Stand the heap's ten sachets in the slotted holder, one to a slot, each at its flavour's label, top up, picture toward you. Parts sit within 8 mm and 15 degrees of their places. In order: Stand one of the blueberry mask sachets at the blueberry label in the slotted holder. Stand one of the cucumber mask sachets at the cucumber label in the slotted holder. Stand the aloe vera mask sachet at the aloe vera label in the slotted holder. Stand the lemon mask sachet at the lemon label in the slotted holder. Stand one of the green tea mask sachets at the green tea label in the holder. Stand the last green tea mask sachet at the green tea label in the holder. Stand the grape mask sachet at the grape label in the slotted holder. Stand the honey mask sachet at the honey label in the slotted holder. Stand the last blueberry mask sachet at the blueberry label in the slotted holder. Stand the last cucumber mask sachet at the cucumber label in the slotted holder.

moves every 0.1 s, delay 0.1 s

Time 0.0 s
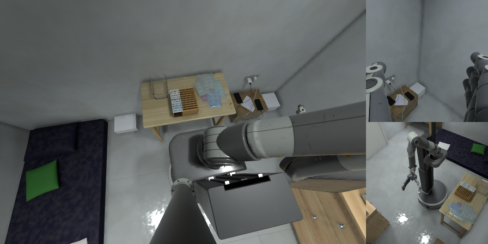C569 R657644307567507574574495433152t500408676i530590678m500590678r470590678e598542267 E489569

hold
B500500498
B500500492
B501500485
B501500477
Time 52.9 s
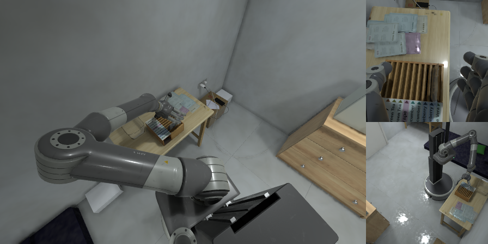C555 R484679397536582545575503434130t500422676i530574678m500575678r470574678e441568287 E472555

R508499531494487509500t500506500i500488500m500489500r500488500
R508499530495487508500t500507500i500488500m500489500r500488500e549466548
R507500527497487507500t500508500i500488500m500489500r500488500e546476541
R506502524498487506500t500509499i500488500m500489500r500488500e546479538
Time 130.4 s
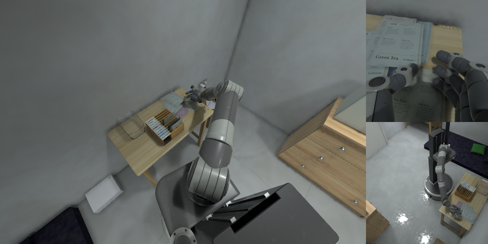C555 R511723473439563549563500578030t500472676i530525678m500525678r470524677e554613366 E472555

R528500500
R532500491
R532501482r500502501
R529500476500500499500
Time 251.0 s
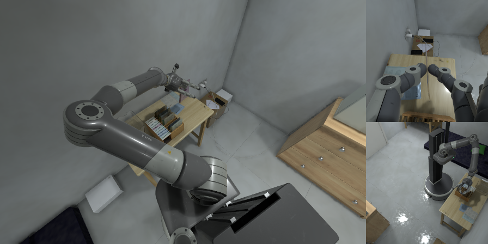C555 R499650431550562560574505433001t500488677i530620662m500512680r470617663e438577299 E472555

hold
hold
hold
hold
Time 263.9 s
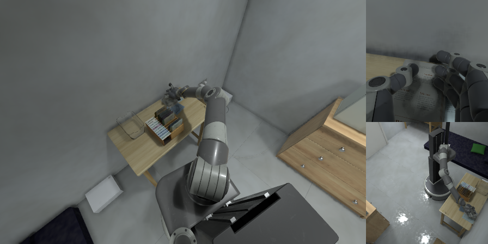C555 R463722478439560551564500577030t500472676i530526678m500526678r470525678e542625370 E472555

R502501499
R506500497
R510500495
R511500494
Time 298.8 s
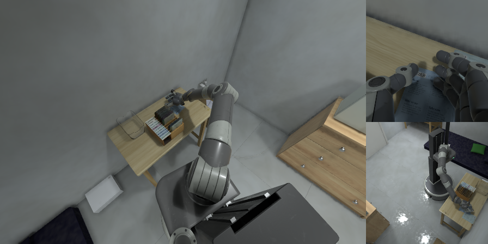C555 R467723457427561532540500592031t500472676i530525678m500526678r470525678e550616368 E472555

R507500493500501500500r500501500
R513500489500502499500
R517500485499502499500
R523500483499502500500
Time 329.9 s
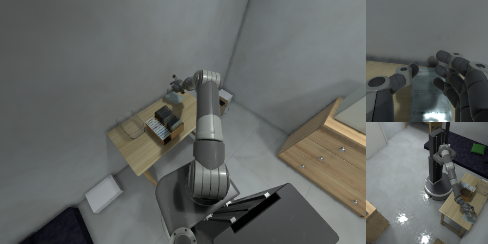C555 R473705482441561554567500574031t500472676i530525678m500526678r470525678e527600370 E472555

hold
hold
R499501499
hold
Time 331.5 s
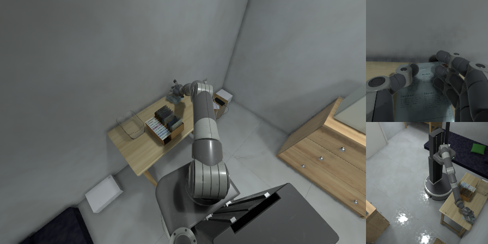C555 R474722489445560558573500568031t500472676i530525678m500526678r470525678e524620372 E472555

R501502500
R505501498
R510500495
R516500492500499500500r500501500
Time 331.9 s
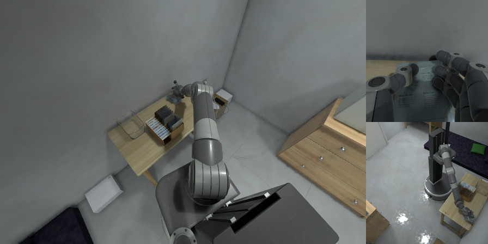C555 R475723489446560558573500568031t500472676i530525678m500526678r470525678e526620372 E472555

R522500490
R528500486499498499500e516487499
R532500484
R533499482499498500500
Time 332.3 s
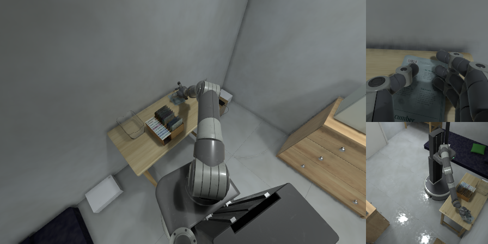C555 R486723484445561557572499570031t500472676i530525678m500526678r470526678e534614371 E472555

R533501480499498500500
R532500479499498500500
R530500477499498500500
R529500475499498499500
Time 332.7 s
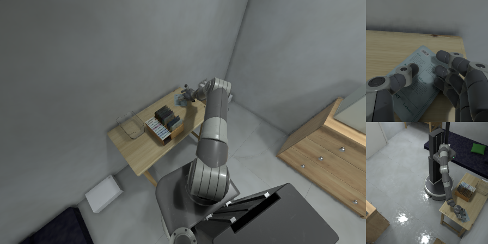C555 R500724475444562556570500571031t500472676i530525678m500526678r470526678e546608368 E472555

R527500473499498499500
R525500472499498500500
R524500471499498500500
R523500470499498500500
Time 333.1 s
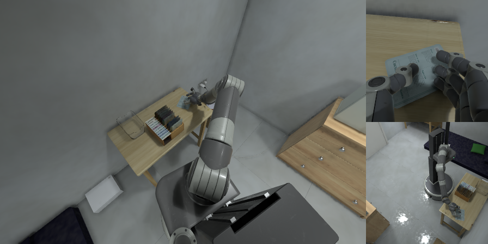C555 R512724463444563554569500573031t500472676i530525678m500526678r470526678e557602364 E472555

R522500468499498500500
R520500467499498500500
R519501467499498500500
R517501466499497500500
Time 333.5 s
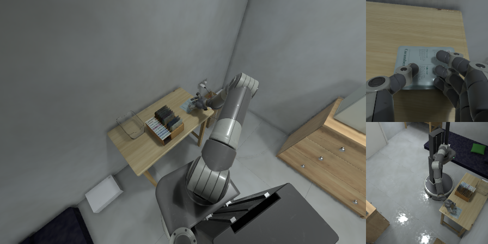C555 R522724449443563552567500574031t500472676i530525678m500526678r470526678e566596358 E472555

R515501465
R513501464499498499500
R512501464499498499500r500499500
R510501463499498500500
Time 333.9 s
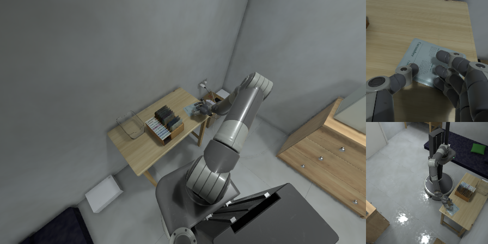C555 R529724433442564550565499576031t500472676i530525678m500526678r470526678e575591351 E472555

R509501464499498500500
R508501467499498500500
R506500472499498500500
R504500478
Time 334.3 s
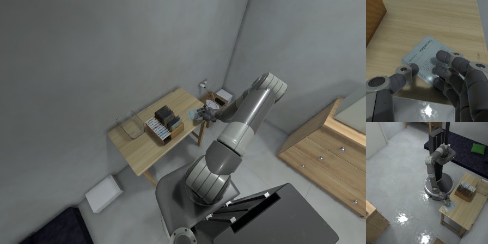C555 R533724418442565549563499577031t500472676i530525678m500526678r470525678e581588345 E472555

R502500484
R501495492499499500500
R499491500
R494490509
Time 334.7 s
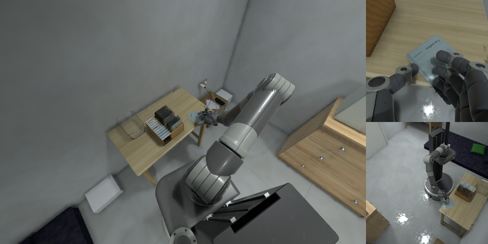C555 R534722413441565548562500578031t500472676i530525678m500526678r470525678e582585343 E472555

R490492515
R487494520r500501500
R486495520
R491497512
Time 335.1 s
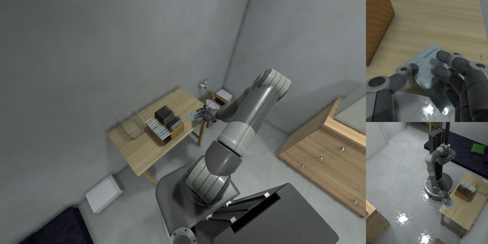C555 R529719419441566547562500578031t500472676i530525678m500526678r470525678e576584347 E472555

R497498505
hold
hold
hold
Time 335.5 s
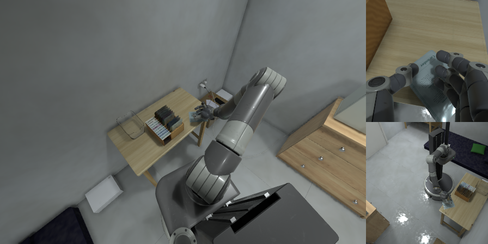C555 R528718422441566547562500578031t500472676i530525678m500526678r470526678e576584347 E472555

hold
hold
R501499500
hold
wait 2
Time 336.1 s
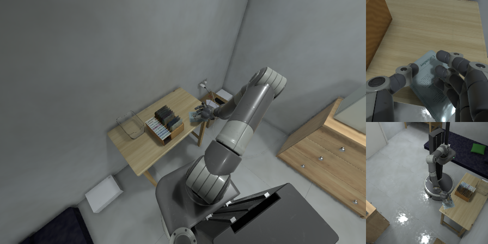C555 R528718422441566547562500578031t500472676i530525678m500526678r470526678e576584347 E472555

R501506502500499501500
R502513504501498501500
R501513503
R500509500500499500500
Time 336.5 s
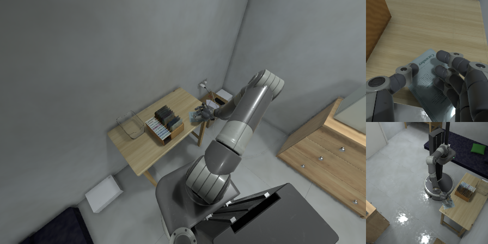C555 R528722423439565546561500580031t500472676i530525678m500526678r470526678e576588349 E472555

R500504500
R501502500
R503501497
R506500493500501500500
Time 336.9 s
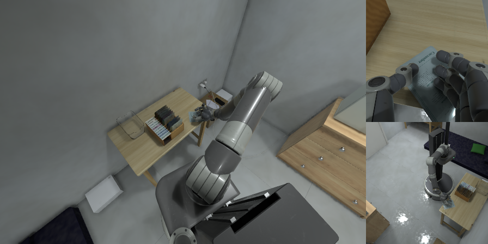C555 R529724422439565546560500580031t500472676i530525678m500526678r470526678e577589349 E472555

R510500489
R512500487500502500500
R511500488
R508499491
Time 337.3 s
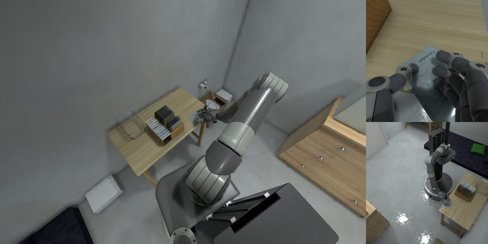C555 R533724417440565547562500578031t500472676i530525678m500526678r470526678e580588346 E472555

R505493495
R502488498
R500491500499500499500
hold
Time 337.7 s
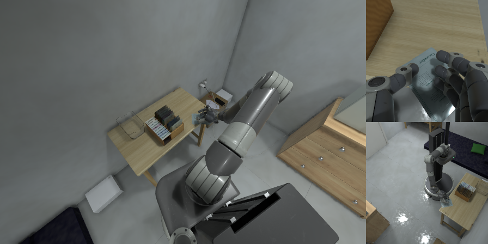C555 R535720416441565547562500578031t500472676i530525678m500526678r470526678e580584345 E472555

R500500500500500500500
R500500500
hold
hold
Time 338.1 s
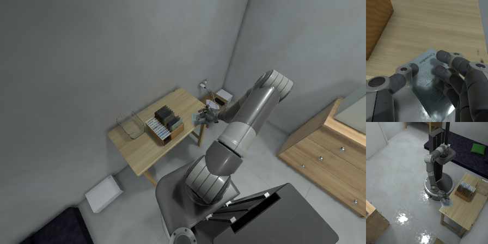C555 R535720416441565547562500578031t500472676i530525678m500526678r470526678e580584344 E472555

hold
Rt500497502i500505501m500503501r500505502
Rt500481506i500523504m500515503r500522504
Rt500458506i500560500m500536506r500556502
Rt500447501i500578489m500556500r500583485
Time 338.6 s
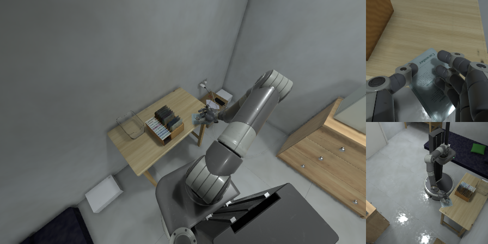C555 R535720416441565547562500578046t500464679i530537681m500533680r470538681e580584344 E472555

Rt500455497i500570480m500542500r500569481
Rt500468493i500546477m500529495r500539483
Rt500483495i500522485m500515496r500516489
Rt500491497i500512491r500513490
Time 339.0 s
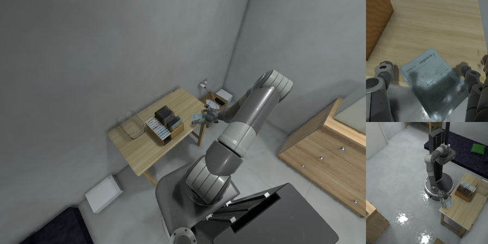C555 R535720416441565547562500578146t500414678i530616664m500583681r470613666e580584344 E472555

hold
R509500495499501502500t500506499m500493499
R524501485498503506500t500511499m500489499
R535501478497505508500m500490499
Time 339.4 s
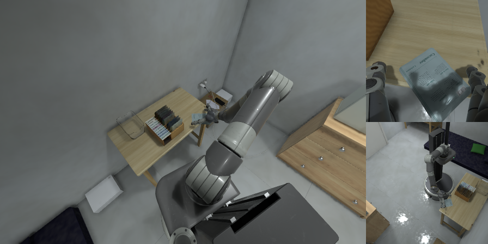C555 R538720414440565547563502578150t500412677i530625657m500585679r470625657e583585342 E472555

R538502477496505509500t500509499m500490499
R535502478496504509500t500508500m500489500
R534503478496505510500t500507500m500488500
R530502482496506510500t500507500m500488500
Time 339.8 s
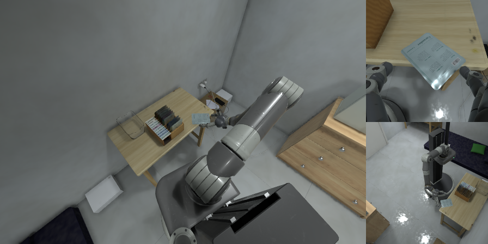C555 R554721405435559548568515572124t500424676i530625657m500571678r470625657e591588336 E472555

R523503488496506511500t500506500m500488500
R515504494495506513500t500507500m500488500
R509505499495507514500t500508500m500488500
R506505502494508515500t500509500m500488500
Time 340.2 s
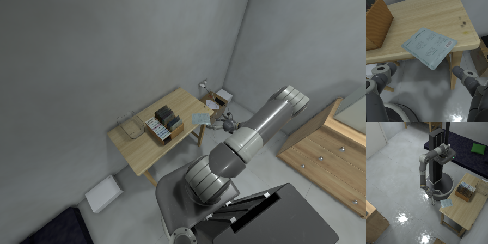C555 R563722400430550551570533563103t500431676i530625657m500557678r470625657e596596333 E472555

R504505502494508515500t500509500m500488500
R504506502494508514500t500509500m500488500
R504505502494509515500t500509500m500488500
R504504502495509515500t500510500m500488500
